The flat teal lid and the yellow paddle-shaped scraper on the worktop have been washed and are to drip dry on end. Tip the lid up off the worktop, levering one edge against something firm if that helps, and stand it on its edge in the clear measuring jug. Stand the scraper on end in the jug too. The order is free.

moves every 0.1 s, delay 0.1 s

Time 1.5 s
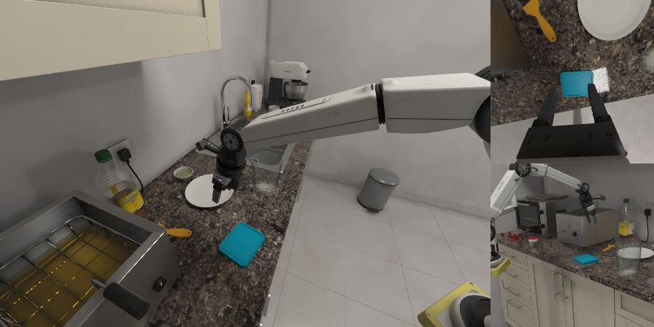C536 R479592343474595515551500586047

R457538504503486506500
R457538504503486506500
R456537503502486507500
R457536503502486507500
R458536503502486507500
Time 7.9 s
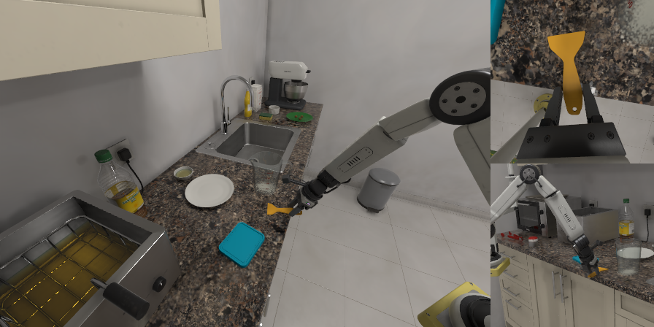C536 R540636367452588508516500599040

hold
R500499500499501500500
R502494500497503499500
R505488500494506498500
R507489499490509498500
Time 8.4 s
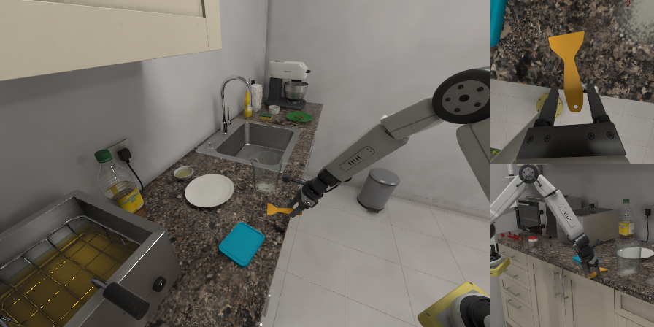C536 R540634367453588507519503598044

R509494498487511498500
R510498498486512498500
R509498499487513499500
R508499499487513501500
R508499498486513502500
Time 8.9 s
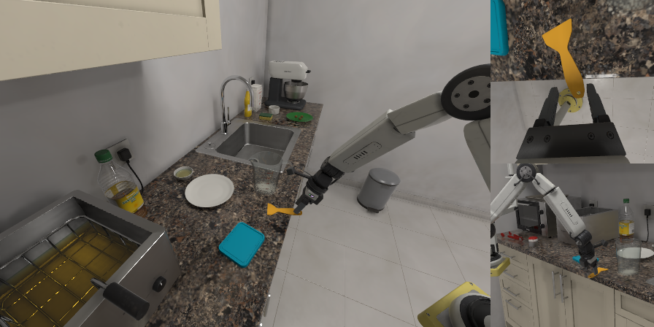C536 R545631366455589495541526588044

R508498498486513502500
R508498499487513503500
R507498499488513504500
R507498499488513505500
R507498499488513505500
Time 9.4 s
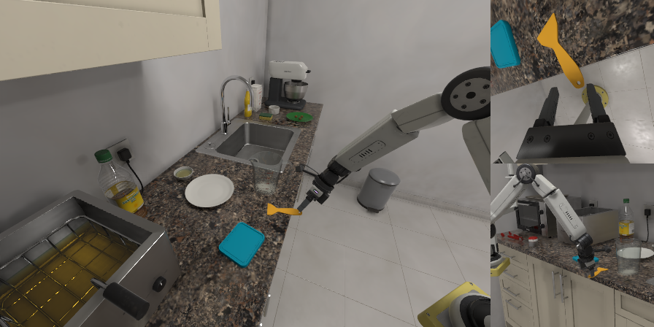C536 R549631365448584486556546569044

R507498500489513506500
R506498500489514507500
R505499500490514507500
R502501499491515506500
R500503499491515506500
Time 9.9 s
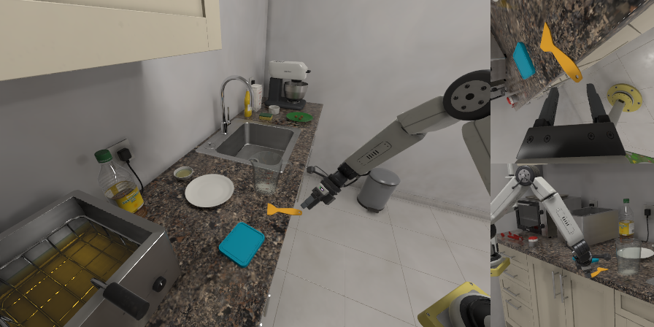C536 R552630365434574486564565540044

R499504500492516506500
R498505500493516506500
R497505500493516506500
R498505501493516507500
R498505501494516508500
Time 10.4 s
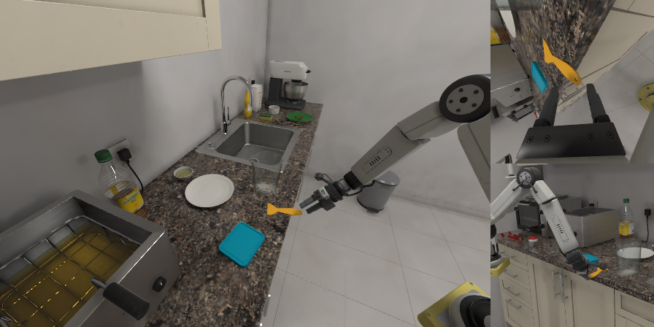C536 R551632365424565496564575514044

R497505500495515508500
R494506501496514509500
R490506502497512511500
R485507502499508513500
R481507503501503514500
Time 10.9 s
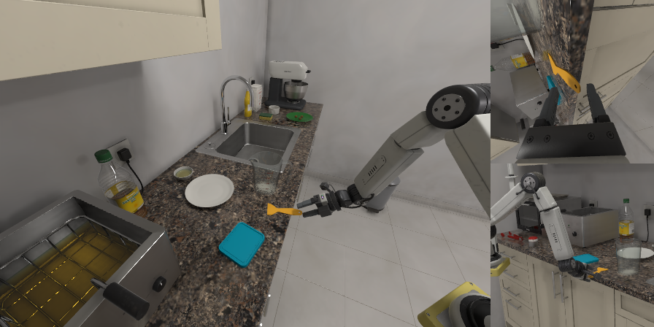C536 R548635366415551512551586494044

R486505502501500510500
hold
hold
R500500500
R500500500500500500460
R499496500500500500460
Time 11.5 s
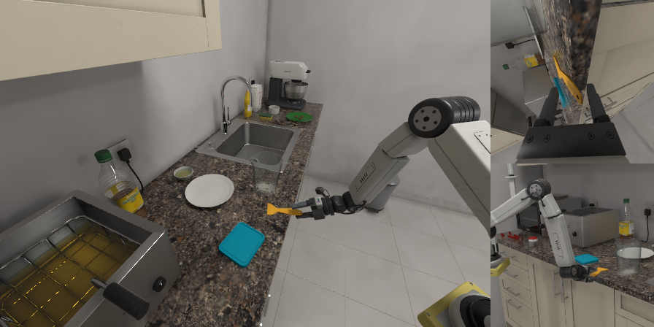C536 R543637366410541513540591494044

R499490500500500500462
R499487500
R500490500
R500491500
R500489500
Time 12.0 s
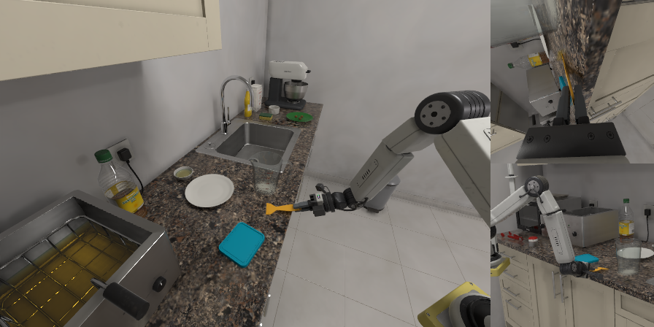C536 R543632367409540513539592494007

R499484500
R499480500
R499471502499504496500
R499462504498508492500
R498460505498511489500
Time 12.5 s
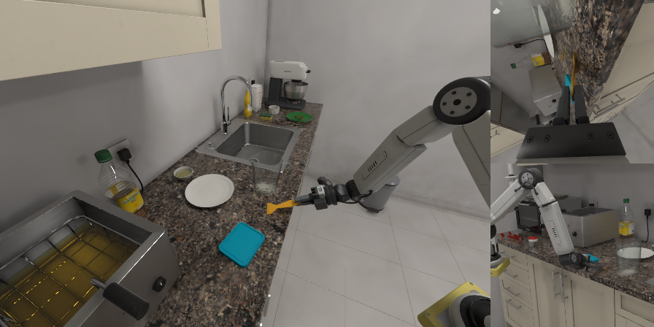C536 R542620367412544516544590492007

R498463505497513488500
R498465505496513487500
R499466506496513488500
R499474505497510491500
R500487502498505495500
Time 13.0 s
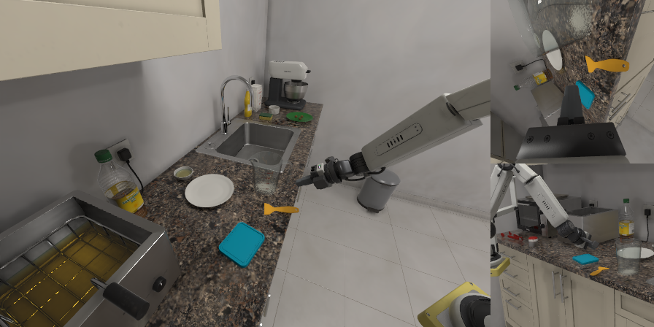C536 R542601370429563531558578475000

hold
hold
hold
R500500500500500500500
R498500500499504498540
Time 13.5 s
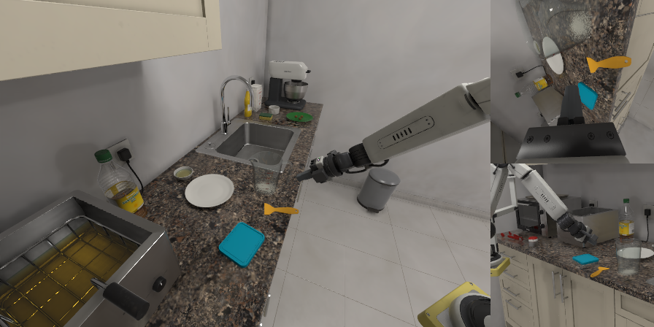C536 R542599370431565532559576473000

R494501501497510494540
R491502501495513492537
R492503500495513492500
R494503500495513492500
R496504501496511494500
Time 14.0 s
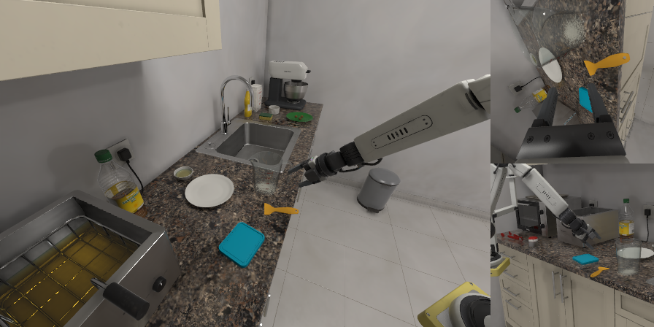C536 R539600370444573538561568459047

R498505501496509495500
R499505500497507497500
R500503500498505498500
R500503499498504498500
R500503499498504498500
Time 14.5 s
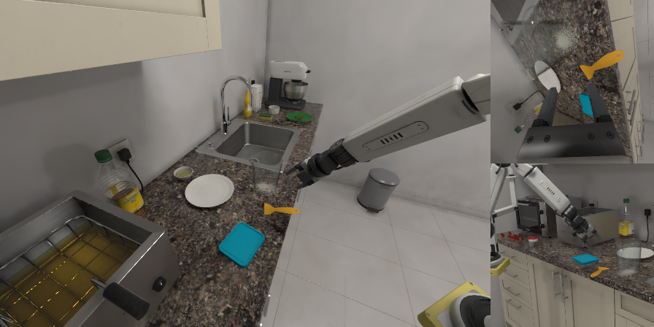C536 R538602371457580541559560445047

R500503500498504498500
R501503501498504498500
R501504500498504498500
R500504500497504498500
R500505500497506497500
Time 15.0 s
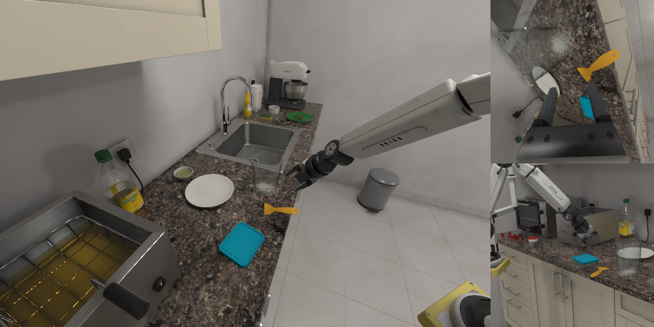C536 R538604371462583541557556440047

R501506500496507497500
R501507499496508497500
R502507500496508497500
R501507500496508496500
R501508500495509496500
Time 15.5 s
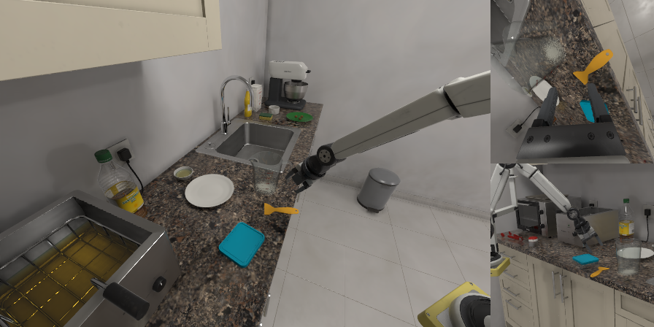C536 R538607371472588539551548429047

R501510499493511496500
R502512499492514496500
R501513499491516495500
R501514498490516495500
R501514498489516496500
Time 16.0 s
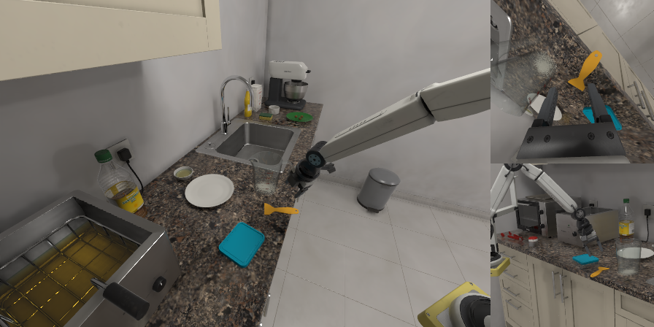C536 R539612370486594532538535414047

R501514498489516497500
R500514498490516498500
R500513498490516498500
R500513498489515499500
R500515498489515499500
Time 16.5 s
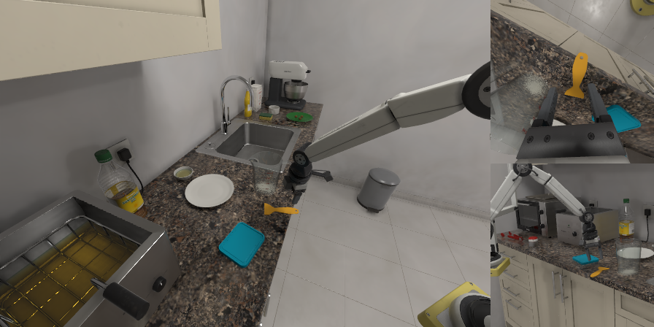C536 R539620369498599516512516402047

R500519498490514500500
R499524498492512500500
R500525499495507500500
R500523500
R500514500
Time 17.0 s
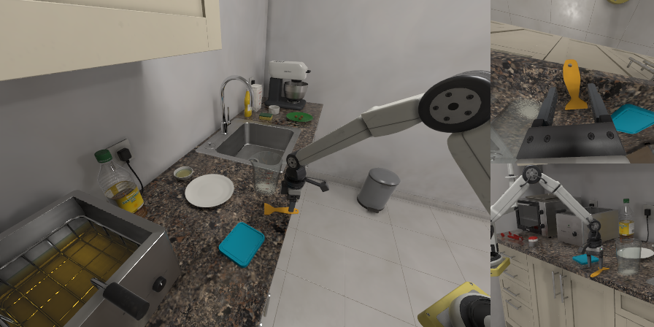C536 R539630368500600500490500400047

hold
hold
hold
R500501500
R500503500
R500505500500499500500
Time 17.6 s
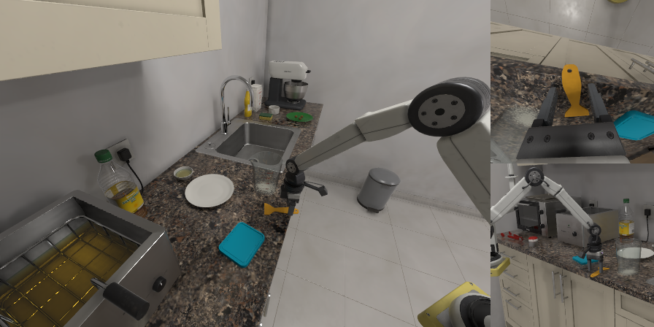C536 R539634368500600500490500400047

R499506500
R499506500
R500506500
R500506500
R500506500
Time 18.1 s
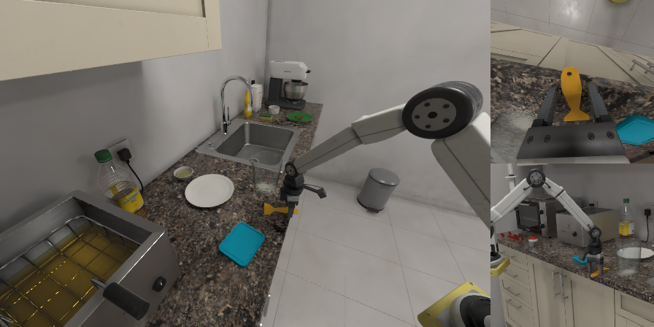C536 R539637368500600500491500400047

R500500500
hold
hold
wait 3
R500500500500500500495
hold
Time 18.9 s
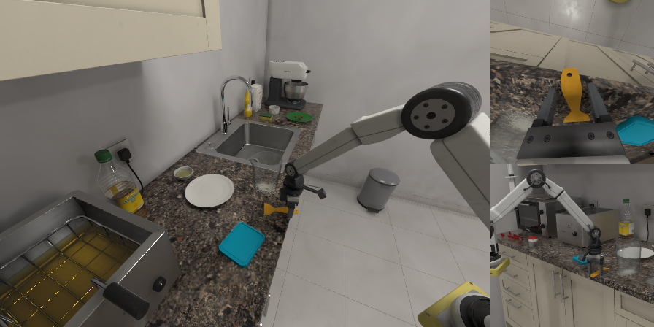C536 R539637368500600500491500400047

R500501500500500500495
hold
R500501500500500500495
hold
R500501500500500500495
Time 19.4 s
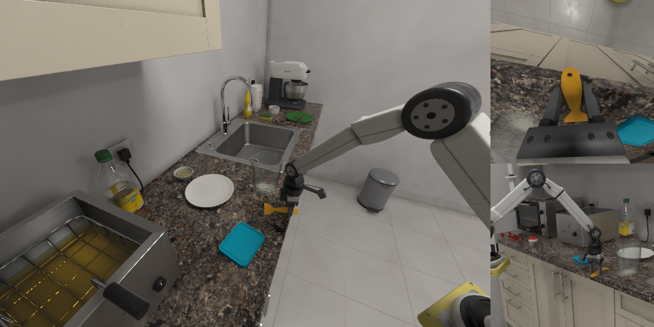C536 R539637368500600500491500400033

hold
R499499500500499500500
R494493501500494500500
R488488503500488500495
R485490504500484500500
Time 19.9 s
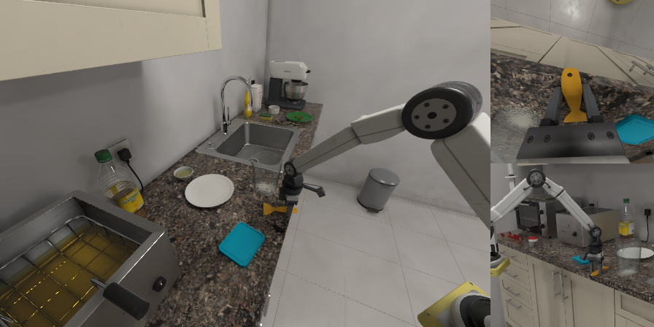C536 R537635369500600500497500400032

R483496505500482500500
R482500505500482500500
R483502505500483501500
R487506504499486504500
R491510502498490507500
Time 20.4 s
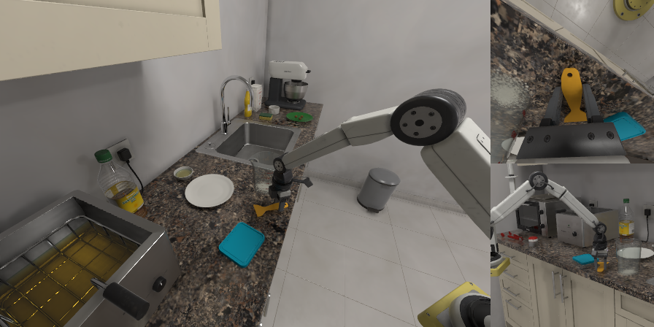C536 R528634371499600500527500404032

R495508501496495512500
R498502500494498516500
R500499500493500517500
R501499500493500517500
R500499501494500518500
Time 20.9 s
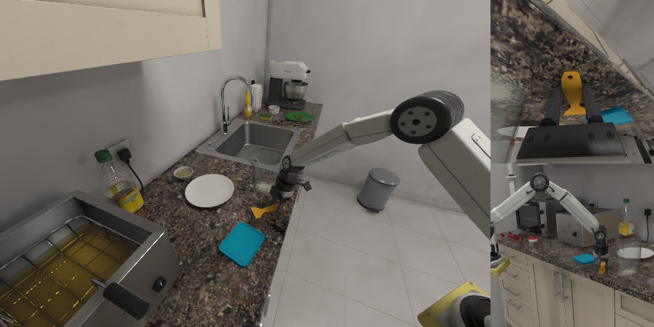C536 R526637372475596491534500406032

R500499500494500518500
R500499500493500517500
R500499500493500517500
R500499500494500518500
R500498500494500518500
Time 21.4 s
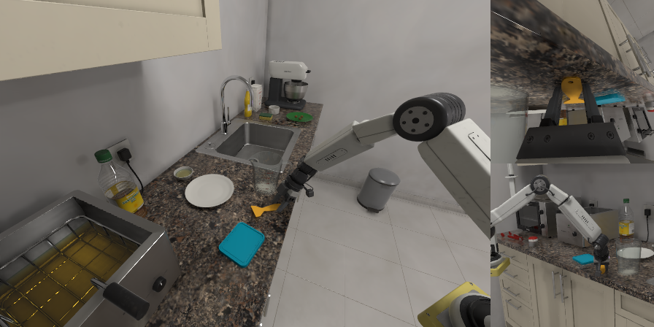C536 R527636372444580480534500406032

R500499500493500517500
R500499500493500517500
R500499500494500517500
R500499500494500517500
R500499500494500518500
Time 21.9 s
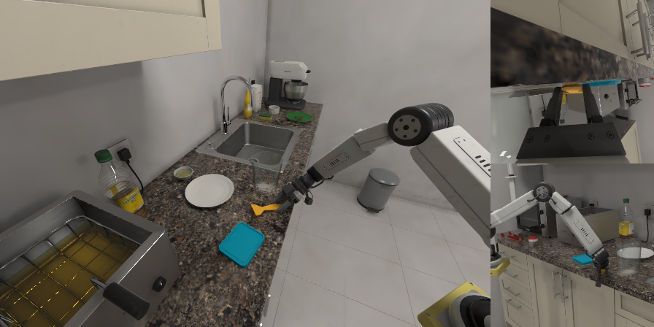C536 R527635372422556472534500406032

R500495500494499516500
R500477501497497507500
R500461500501494497500
R500458500504491491500
R500464501506489488500
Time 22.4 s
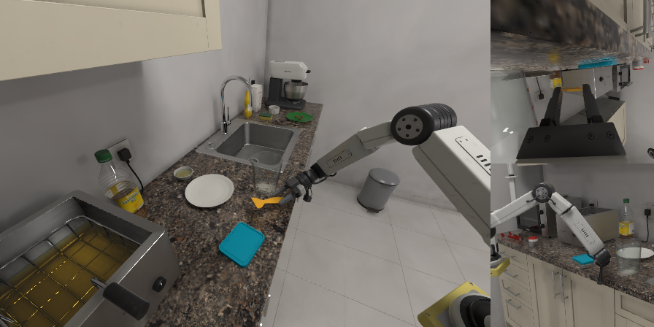C536 R527624372419548466539500408032

R500467502507487487500
R501467502507487487500
R501467501508487488500
R501467502508487489500
R501467503509488489500
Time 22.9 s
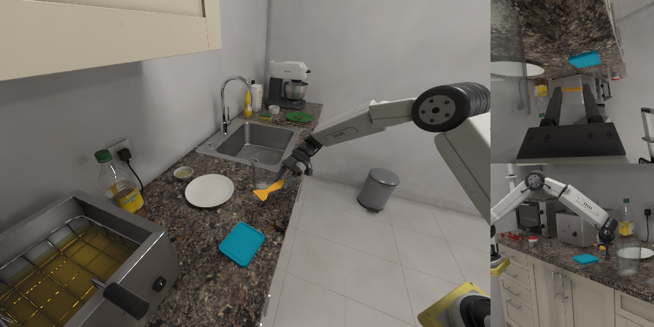C536 R527605373444570457561501421032

R501468503509488489500
R501467503510487489500
R500467503510487490500
R499469505511487491500
R497472507511487492500
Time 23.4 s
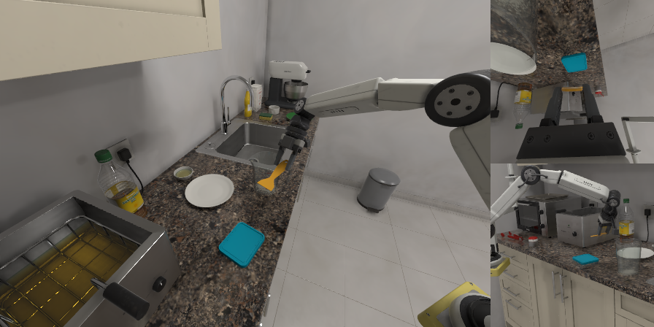C536 R527588375468587461578500437032

R494478512512487492500
R491484517512488492500
R487491522512488493500
R484496525512488494500
R482499526512488494500
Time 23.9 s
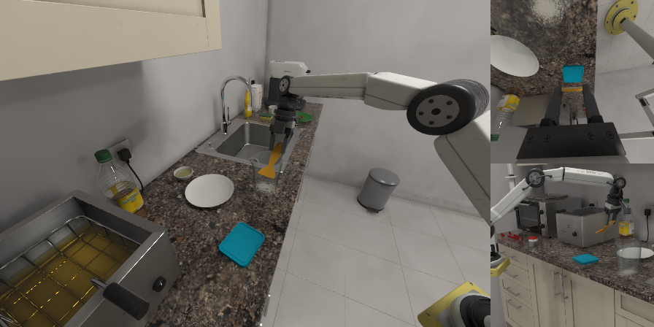C536 R522580384488596476590500456032

R483500526512489495500
R488501518508492497500
hold
R499500502
hold
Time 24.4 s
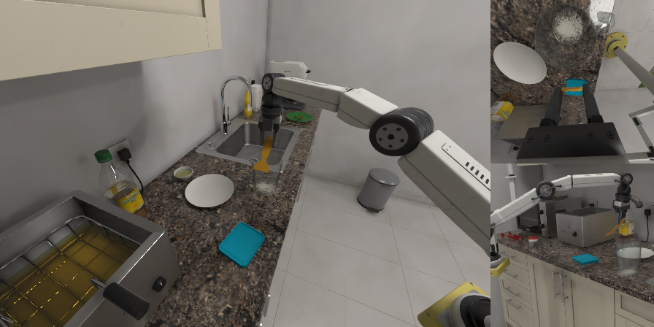C536 R517580392495599487594500467032

hold
R505500514508500499500
R509499527515501497500
R511499533518501496500
R510500532519500495500
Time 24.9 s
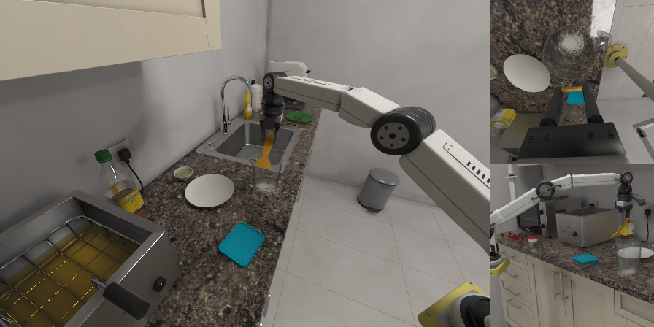C536 R520580401499600504594502466032

R509506526519500494500
R506512519518501494500
R503520510517500494500
R500525503517500493500
R499533499517500493500
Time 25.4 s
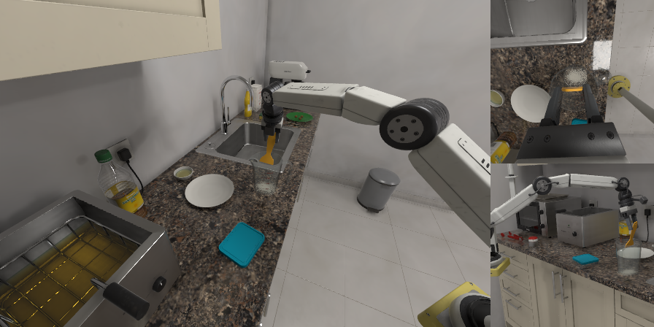C536 R523586409509594532594502467032

R499540499515500493500
R500543500510500496500
R501544502504500498500
R501538503
R501530502
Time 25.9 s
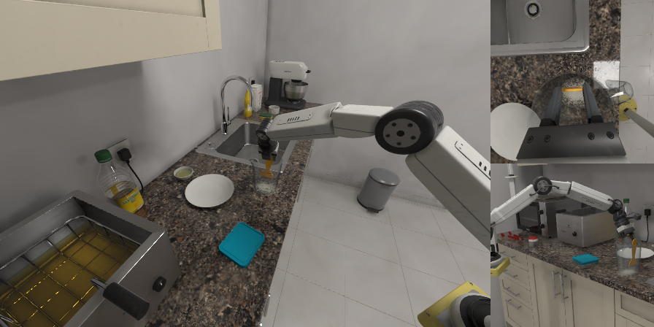C536 R523607410517586549594500467032

R500516500
hold
R500500500
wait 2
R500502500
R500504500
R500505500
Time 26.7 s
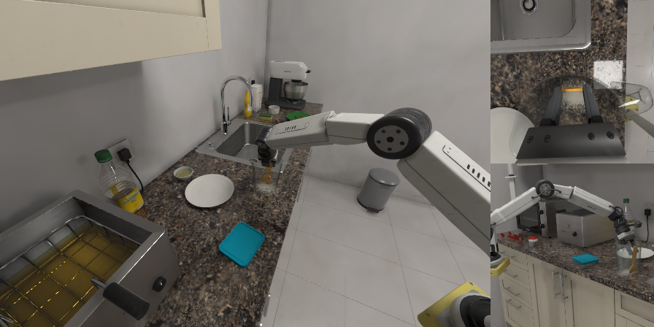C536 R523613410517586548594500467032

R500500500
hold
hold
hold
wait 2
R500500499500500500510
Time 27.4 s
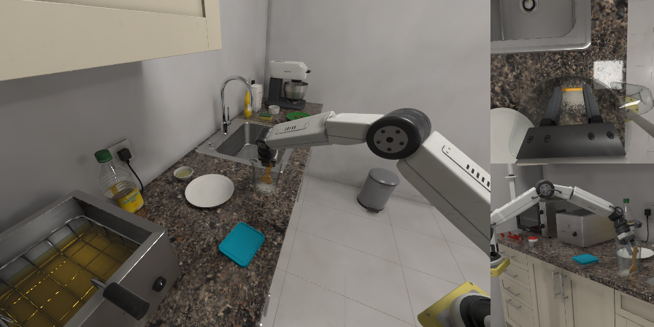C536 R523613410517586548594500467032

R500500499500500500508
hold
hold
R499491499
R498470495
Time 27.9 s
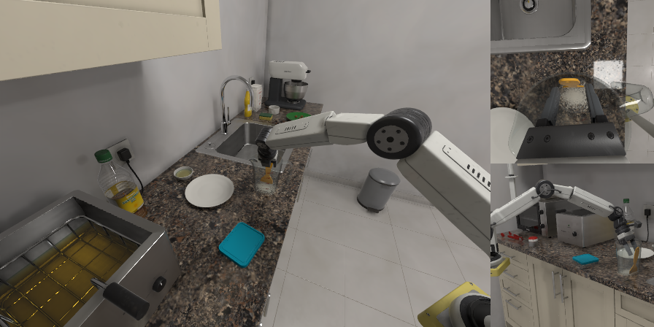C536 R523613410517586548594500467040

R496452489
R495446484500499500500
R492457477498497501500
R485480463494492502500
R481503452490488502500
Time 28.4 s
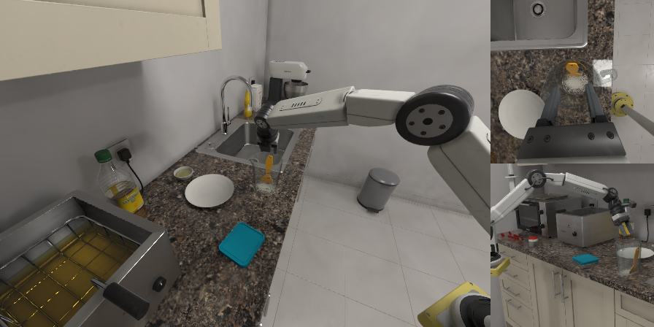C536 R520591401514587547595501470040

R479514447489487502500
R479518447489487502500
R479519447489486501500
R480519447489486501500
R480520447489486500500
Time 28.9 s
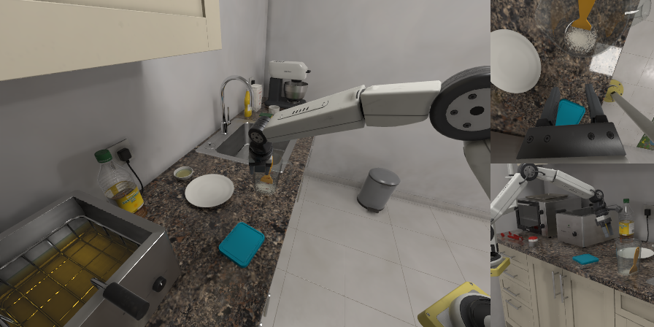C536 R508600371501595530600500496040

R481522448489487500500
R482527450489486499500
R483532453489486498500
R485537457489486498500
R487540463489487498500
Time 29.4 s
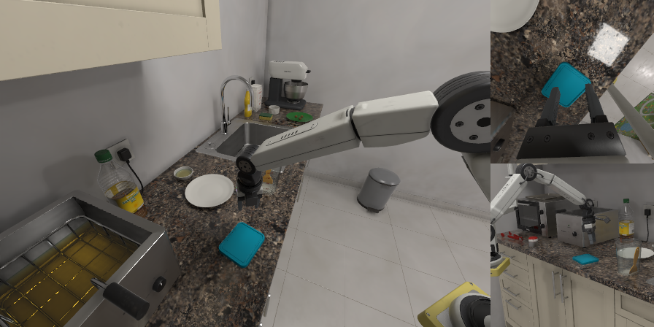C536 R498615345498599510598500522040

R489540469491489498500
R492537478494492498500
R496531489497496499500
R499523497
hold
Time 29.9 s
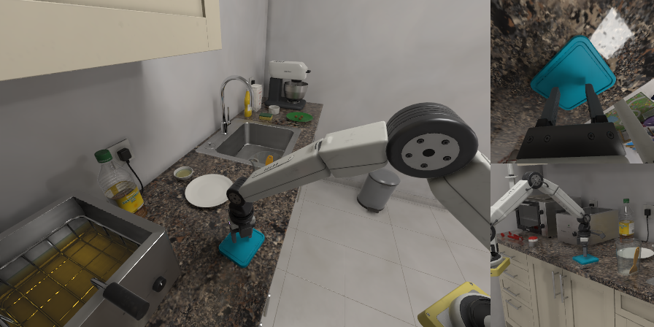C536 R495632336500600501594500533040

R500503500
hold
hold
R500501500
R500503500
R506505502500503500500
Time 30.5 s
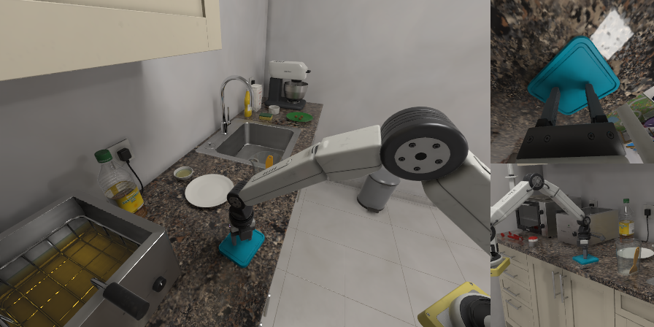C536 R495634336500600501594500533040

R519505507499509500500
R532504511499515500500
R538503512500519499500
R539502511500519499500
R539502512500519500500
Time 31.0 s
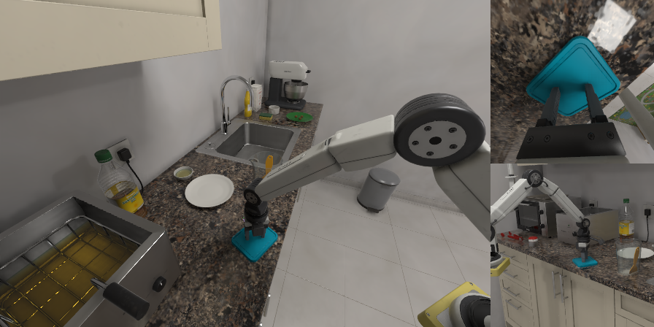C536 R507635340500600500599500512040

R539502512500519500500
R539502512500519500500
R533502510500516499500
R519502506500509499500
hold
